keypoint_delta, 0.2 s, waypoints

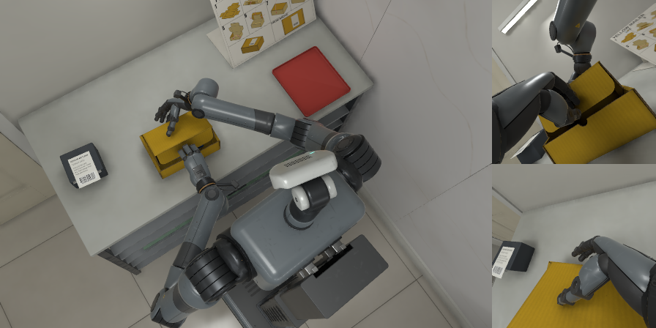R -229 1457 651, -48 58 -66, -43 50 75, 84, tips 17 -4 124, 28 97 125, 6 97 125, -17 95 121. L -134 1458 548, -37 69 63, 34 72 -60, 6, tips 16 -37 123, 25 -61 124, 6 -59 124, -14 -59 121. Base. Camera 1572, 3 94 33, 100 -4 0

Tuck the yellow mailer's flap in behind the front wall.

R499500498500506505502499499t500500500i500500500m500500500r501495500 L497501505505508494501502500t500500500i500502500m500496502r500500500 B500500500
